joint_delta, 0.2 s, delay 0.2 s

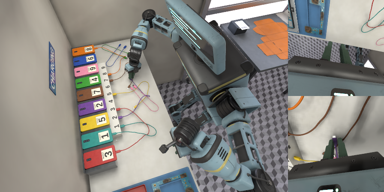R joints 111 69 -97 129 71 -69 131, 431 -279 868, 24 11 -97, -89 -37 -26, 13. L joints 137 72 -81 124 111 -110 54, 369 343 1092, 1 2 -100, -2 -100 -2, 23. Torso joints 407. Base. Camera 566 494 1857, -15 -51 -85, -96 29 0

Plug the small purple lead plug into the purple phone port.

R512417500403613397461499 L500498500498499500500500 B500500500
